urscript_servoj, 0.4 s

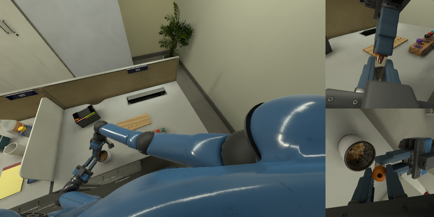R joints -48 43 37 36 -72 -18, 403 323 155, -30 50 -81, -75 41 53, 26. L joints 63 0 68 78 -102 -126, 388 345 130, 73 -67 -11, -68 -71 -20, 22. Torso joints 758. Base. Camera 97 -24 922, 53 -19 -83, -33 -94 0
servoj([-0.8317, 0.7453, 0.6433, 0.6278, -1.2550, -0.3118]) # right
rq_move(186) # right
servoj([1.0936, -0.0087, 1.1915, 1.3654, -1.7723, -2.1993]) # left
rq_move(197) # left
set_torso([0.758])
set_base([0.000, 0.000, 0.0000])

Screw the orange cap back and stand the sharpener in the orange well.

servoj([-0.8307, 0.7350, 0.6594, 0.6311, -1.2517, 0.6347]) # right
rq_move(207) # right
servoj([1.0923, -0.0104, 1.1903, 1.3706, -1.7697, -2.1911]) # left
rq_move(216) # left
set_base([0.000, 0.000, -0.0002])
